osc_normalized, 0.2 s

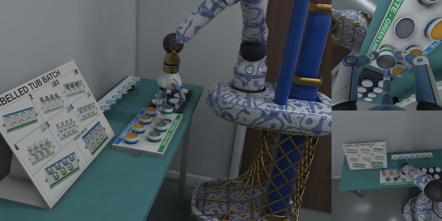R 369 252 75, 4 -5 -100, 100 -6 4, 42, tips 0 -30 146, 25 14 146, -25 15 146. Base. Camera 192 1422 578, 14 -91 -40, -98 -18 6

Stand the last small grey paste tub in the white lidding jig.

[0.021, -0.021, -0.112, 0.000, 0.000, 0.000, 0.62, 0.000, 0.000, 0.000, 0.000, 0.000, 0.000, 0.000, 0.000, 0.000, 0.000, 0.000, 0.000]
